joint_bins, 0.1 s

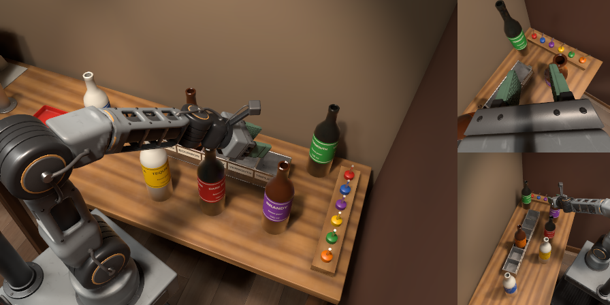R joints 6 -10 133 -82 21 -83, 473 -112 1131, 71 -44 -55, -53 -85 -1, 50. Torso joints 510. Camera -84 -461 1844, 52 40 -76, 62 -78 1

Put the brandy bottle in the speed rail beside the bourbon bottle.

135 131 128 125 127 130 134 128
